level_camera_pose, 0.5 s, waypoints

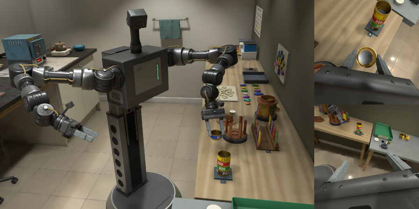R -292 568 947, 88 46 -11, 9 -39 -92, 110. L 259 709 1164, 8 82 -56, -99 0 -15, 55. Base. Camera 1673, -2 42 91, 100 5 0
R427642487588546489509461408110 L565677541508582444401500485055 B500500500

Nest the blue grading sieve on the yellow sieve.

L565668512511582444402500481046
